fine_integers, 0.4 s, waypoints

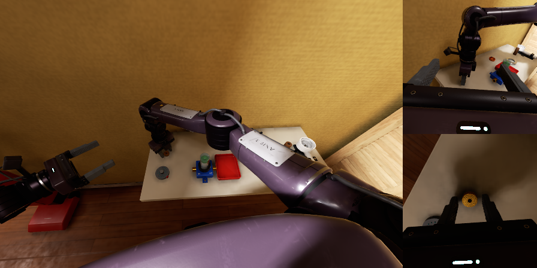R 539 78 21, 0 0 -100, 56 -83 0, 44. L 422 243 260, 57 -80 -17, -81 -59 8, 110. Base. Camera 129 -14 641, 61 -15 -78, -23 -97 0
53871,7789,2079,-30016,-9249,42,4378,42226,24327,26031,18185,-8500,14765,11000,0,0,0

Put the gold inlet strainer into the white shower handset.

53871,7789,1879,-30004,-9260,7,378,42239,24299,26029,18184,-8513,14775,11000,68,78,-4
